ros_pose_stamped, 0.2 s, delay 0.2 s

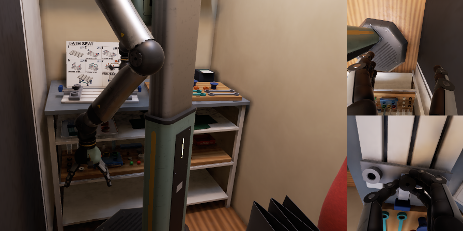R 391 -334 859, -1 -1 -100, 84 -55 0, 30, tips 0 -19 144, 23 17 145, 0 29 147, -23 15 145. L 74 251 671, 0 2 -100, 66 75 2, 126, tips 0 76 145, 23 -74 147, 0 -74 147, -23 -74 147. Base. Camera -645 889 1301, 47 -81 -35, -85 -52 6
right_pose: {position: {x: 0.3910, y: -0.3338, z: 0.8590}, orientation: {x: 0.879, y: 0.476, z: -0.006, w: 0.001}}
right_gripper: {position: 0.0305}
right_thumb: {thumb_x: 0.0000, thumb_y: -0.0193, thumb_z: 0.1441}
right_index: {index_x: 0.0230, index_y: 0.0167, index_z: 0.1454}
right_middle: {middle_x: 0.0000, middle_y: 0.0288, middle_z: 0.1471}
right_ring: {ring_x: -0.0230, ring_y: 0.0151, ring_z: 0.1452}
left_pose: {position: {x: 0.0744, y: 0.2508, z: 0.6711}, orientation: {x: -0.355, y: -0.935, z: -0.010, w: 0.005}}
left_gripper: {position: 0.1261}
left_thumb: {thumb_x: 0.0000, thumb_y: 0.0757, thumb_z: 0.1449}
left_index: {index_x: 0.0230, index_y: -0.0741, index_z: 0.1465}
left_middle: {middle_x: 0.0000, middle_y: -0.0741, middle_z: 0.1465}
left_ring: {ring_x: -0.0230, ring_y: -0.0741, ring_z: 0.1465}
base: {forward: 0.0000, left: 0.0000, turn_left: 0.000}

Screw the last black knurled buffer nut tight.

right_pose: {position: {x: 0.3916, y: -0.3344, z: 0.8582}, orientation: {x: 0.879, y: 0.477, z: -0.006, w: 0.001}}
right_gripper: {position: 0.0349}
right_thumb: {thumb_x: 0.0000, thumb_y: -0.0215, thumb_z: 0.1444}
right_index: {index_x: 0.0230, index_y: 0.0187, index_z: 0.1454}
right_middle: {middle_x: 0.0000, middle_y: 0.0310, middle_z: 0.1472}
right_ring: {ring_x: -0.0230, ring_y: 0.0172, ring_z: 0.1452}
left_pose: {position: {x: 0.0744, y: 0.2507, z: 0.6712}, orientation: {x: -0.355, y: -0.935, z: -0.010, w: 0.006}}
base: {forward: -0.0002, left: -0.0002, turn_left: 0.000}
